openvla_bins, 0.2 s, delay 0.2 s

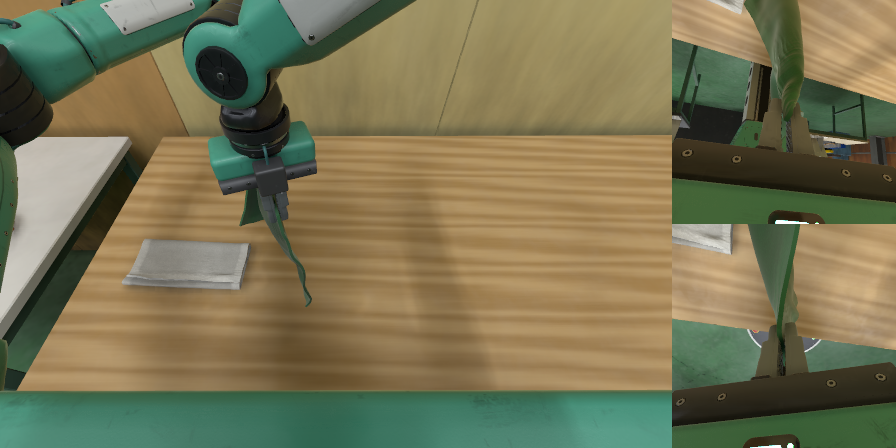R -83 -18 417, 0 62 79, 94 -26 21, 4. L -170 -206 561, 23 95 20, 96 -26 13, 6. Base. Head 0 52. Camera 1435, 0 -61 -79

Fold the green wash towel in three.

109 145 130 121 141 148 15 133 143 132 135 139 150 16 128 128 128 128 128
